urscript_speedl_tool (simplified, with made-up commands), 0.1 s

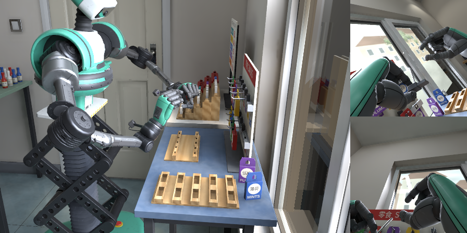R 19 333 1164, 75 -16 64, -3 -98 -21, 8, tips 15 30 125, 15 63 125, 6 44 75, -10 40 66, -21 39 59. L 65 387 1245, 32 50 -81, -16 87 47, 0, tips 15 -37 124, 16 -59 126, 7 -45 63, -10 -42 56, -22 -42 51. Base. Camera 583, 0 33 94, 100 0 0

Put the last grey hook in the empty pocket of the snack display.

right: speedl(in_tool([0.000, 0.000, 0.000, 0.00, 0.00, 0.00]), a=5)
right: rq_move(234)
right: set_thumb([0.000, 0.000, 0.000])
right: set_index([0.000, 0.000, 0.000])
right: set_middle([0.000, 0.000, 0.000])
right: set_ring([0.000, 0.000, 0.000])
right: set_little([0.000, 0.000, 0.000])
left: speedl(in_tool([-0.001, -0.147, 0.023, 0.82, 0.22, 0.24]), a=5)
left: rq_move(255)
left: set_thumb([0.000, 0.000, 0.000])
left: set_index([0.000, 0.000, 0.000])
left: set_middle([0.000, 0.000, 0.000])
left: set_ring([0.000, 0.000, 0.000])
left: set_little([0.000, 0.000, 0.000])
set_base([0.000, 0.000, 0.00])
